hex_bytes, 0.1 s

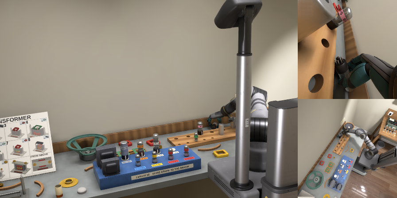R 353 770 2004, -5 93 35, -94 -17 30, 25, tips 13 19 105, 18 55 105, 3 57 105. Base. Camera 793, -2 28 96, 100 5 0

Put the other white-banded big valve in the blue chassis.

7EA80C7C2800800800E36800800800800800800800800800800800800
